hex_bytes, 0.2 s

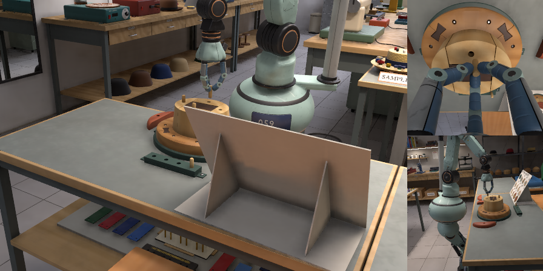R 30 402 1349, 1 100 -1, 50 -1 -87, 8, tips 0 -11 146, 12 6 146, -10 5 147. Base. Camera 591, 1 39 92, 100 -2 0

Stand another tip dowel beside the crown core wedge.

821796833800800800FFF800800800800800800800800800800800800
